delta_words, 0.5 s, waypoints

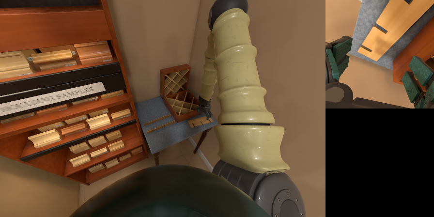R 365 730 628, 29 94 20, -56 -1 83, 96. Base. Head -25 46. Camera 1688, 0 72 69, 100 0 0

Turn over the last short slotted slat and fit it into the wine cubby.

R right 4 down 94 away 19 tipnear 10 cw 17 tipleft 19 B500500499
